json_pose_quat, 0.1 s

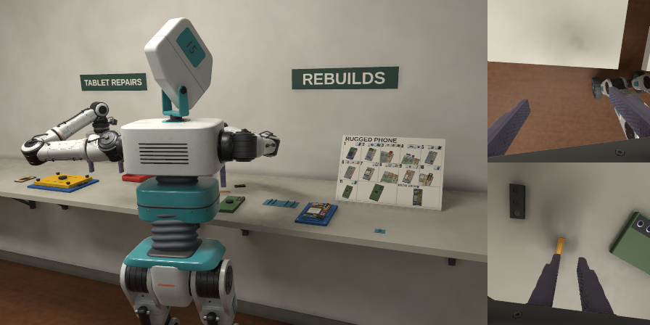R 521 -37 51, -1 -1 -100, -97 -25 1, 28. L 269 410 179, 0 0 -100, 0 -100 0, 128. Base. Camera -1305 -526 616, 95 20 -24, 20 -98 -4
{"right": {"position": [0.521, -0.037, 0.051], "rotation": [0.005, 0.792, -0.611, -0.002], "gripper": 0.028}, "left": {"position": [0.269, 0.410, 0.179], "rotation": [0.001, -1.000, 0.000, 0.000], "gripper": 0.128}, "base": [0.000, 0.000, 0.000]}

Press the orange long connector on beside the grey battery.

{"right": {"position": [0.532, -0.013, 0.039], "rotation": [0.001, 0.767, -0.641, -0.001]}, "left": {"rotation": [0.000, -1.000, 0.000, 0.000]}}
